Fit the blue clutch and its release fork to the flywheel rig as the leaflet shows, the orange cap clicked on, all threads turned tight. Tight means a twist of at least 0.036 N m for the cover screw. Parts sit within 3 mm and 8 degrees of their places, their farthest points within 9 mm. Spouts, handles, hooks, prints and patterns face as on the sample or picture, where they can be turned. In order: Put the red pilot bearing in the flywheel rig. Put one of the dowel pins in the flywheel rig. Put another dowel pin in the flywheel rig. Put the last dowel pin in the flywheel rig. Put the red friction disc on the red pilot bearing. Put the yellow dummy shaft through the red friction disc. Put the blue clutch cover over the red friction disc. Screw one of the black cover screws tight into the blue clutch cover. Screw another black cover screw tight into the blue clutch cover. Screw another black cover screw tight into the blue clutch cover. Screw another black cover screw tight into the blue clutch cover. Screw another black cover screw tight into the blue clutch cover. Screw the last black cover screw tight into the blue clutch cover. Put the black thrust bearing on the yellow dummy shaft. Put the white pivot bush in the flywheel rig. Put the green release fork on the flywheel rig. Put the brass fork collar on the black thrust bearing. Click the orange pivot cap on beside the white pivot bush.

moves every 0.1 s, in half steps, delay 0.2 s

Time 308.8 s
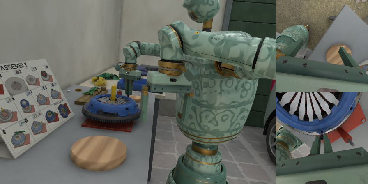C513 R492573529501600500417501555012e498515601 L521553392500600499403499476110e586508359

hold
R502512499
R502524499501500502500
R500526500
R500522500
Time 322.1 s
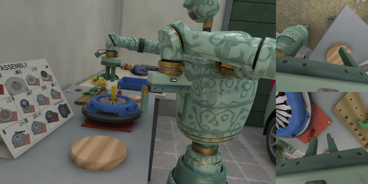C513 R460561554500600500423500564029e505511609 L521553392500600499403499476110e586508359

R421560551501494502500
R435572543501494502500
R456578529501494502500
R477570515
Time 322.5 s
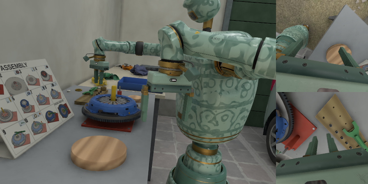C513 R443571565501600500420501560029e502517605 L521553392500600499403499476110e586508359

R491552505501498504500
R498530501
hold
R502504499500500500500
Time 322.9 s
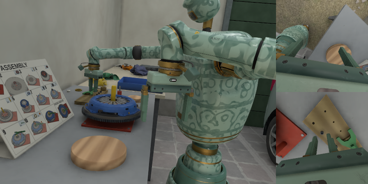C513 R439583568500600500419500558029e501522604 L521553392500600499403499476110e586508359

hold
hold
R500506500
R500514500
R500526500
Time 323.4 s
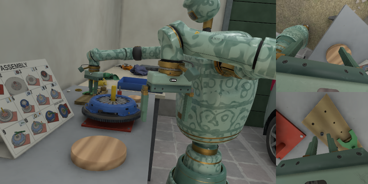C513 R439584568500600500419500558029e501522604 L521553392500600499403499476110e586508359

R502538499
R502538499
R502530499
R500516500
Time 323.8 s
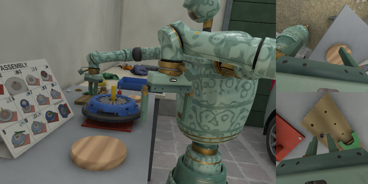C513 R439590568500600500419500558029e501525603 L521553392500600499403500476110e586508359

hold
hold
R502502501500502500471
hold
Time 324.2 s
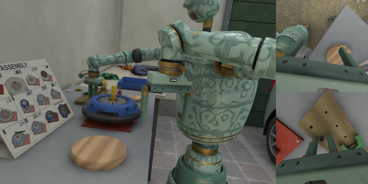C513 R439593568500600500419500558029e501526603 L521553392500600499403499476110e586508359

hold
R500502500
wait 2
R500488500
R500474500
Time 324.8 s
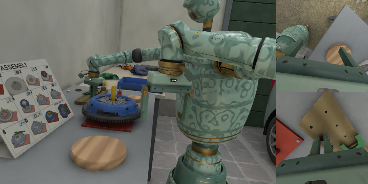C513 R439593568500600500419500559012e501526603 L521553392500600499403499476110e586508359

R501458498
R504446491
R507430473
R509422452
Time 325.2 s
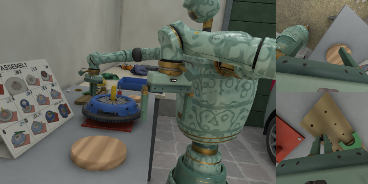C513 R439586568500600500419500559012e501523604 L521553392500600499403500476110e586508359

R514432430499502498500
R517446412
R521462403
R521474398500502500500
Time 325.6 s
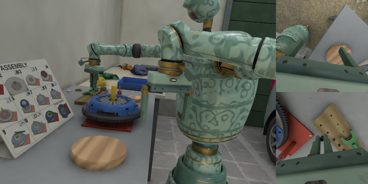C513 R441571556500600500420500560012e497517599 L521553392500600499403499476110e586508359

R520484395
R518490395
R520494395
R521496397500502500500
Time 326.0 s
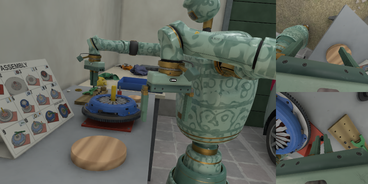C513 R445566535500600500420500561012e490513588 L521553392500600499403500476110e586508359

R522494394
R520494395
R522498392498502501500
R520500395
